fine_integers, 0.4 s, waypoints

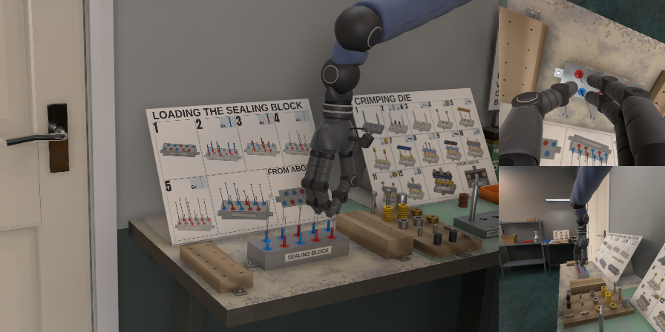R 698 -108 107, -3 10 -99, 28 95 9, 12, tips 0 -18 177, 15 17 178, -15 16 178. Base. Camera 167 1181 559, 47 -84 -26, -87 -50 3
69827,-10766,10742,-4432,-30662,-1481,1203,0,-1786,17662,1517,1690,17779,-1517,1644,17807,0,0,0

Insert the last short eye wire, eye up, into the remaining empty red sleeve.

69772,-10744,18035,-4426,-30616,-1467,1200,0,-1870,17681,1517,1712,17776,-1517,1692,17826,2,3,-1
